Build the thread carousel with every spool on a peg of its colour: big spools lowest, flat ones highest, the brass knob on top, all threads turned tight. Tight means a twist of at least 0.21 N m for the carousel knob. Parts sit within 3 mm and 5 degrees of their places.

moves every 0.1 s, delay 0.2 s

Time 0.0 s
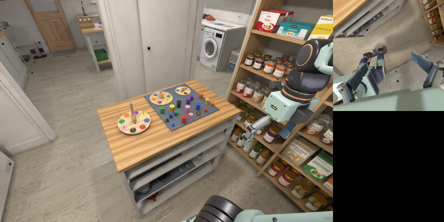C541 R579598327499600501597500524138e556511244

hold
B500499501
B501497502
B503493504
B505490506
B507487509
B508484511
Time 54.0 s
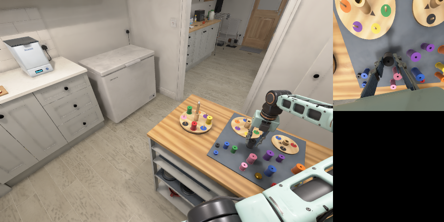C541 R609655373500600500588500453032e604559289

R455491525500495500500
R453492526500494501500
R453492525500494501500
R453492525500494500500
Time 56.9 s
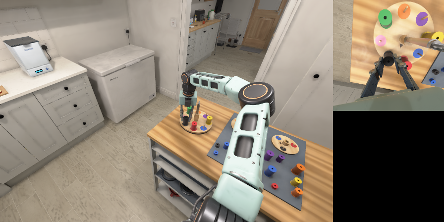C541 R528658416500600500599500485032e566569340

hold
hold
R499500500500500500516
hold
R500500500
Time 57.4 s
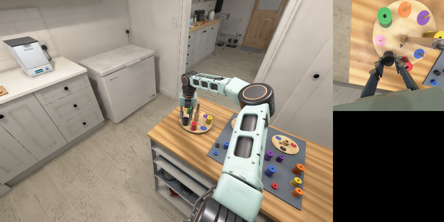C541 R527659416500600500599500485033e567569340

hold
hold
hold
R500496500
R500488500
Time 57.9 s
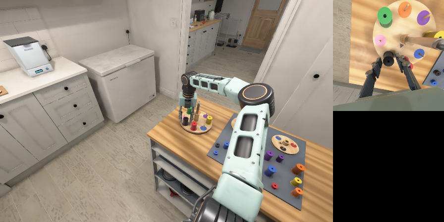C541 R527659416500600500599500485048e567569340

R502478499
R506472495
R515477487
R526488478e526490478
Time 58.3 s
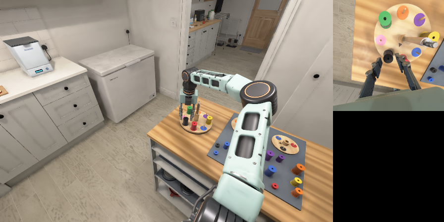C541 R528651415500600500599500485048e567564337

R535499471e533493472
R540502467
R541502466
R542502465
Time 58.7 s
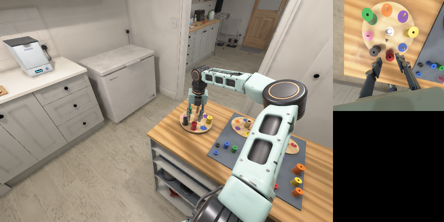C541 R543648403500600501599500485048e580559325

R542502466
R542503465
R541502466
R543502465
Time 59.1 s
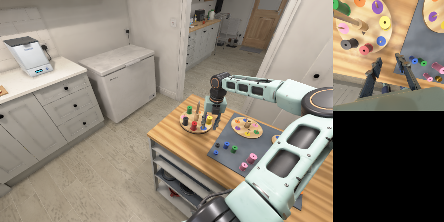C541 R561649388500600501599500485048e592555309

R542502466
R542502465499500500500e516501463
R541502466
R542503465499500500500
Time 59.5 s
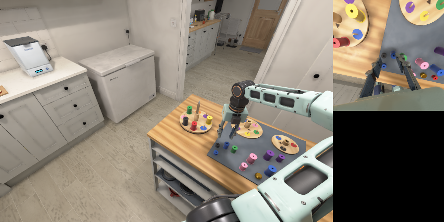C541 R580650373500600501599500486048e600553291

R541502466
R540502467499500500500
R533502472
R524502480
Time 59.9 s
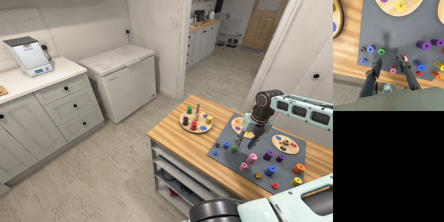C541 R598651358500600501599500486048e604553274

R513501490
R505500496
hold
hold
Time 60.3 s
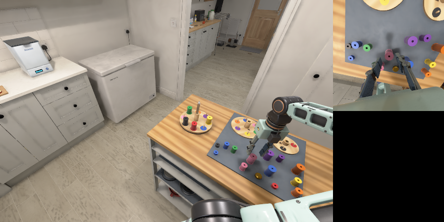C541 R605651352500600500599500486048e605554268

hold
R500505500
R501511500
R501518500
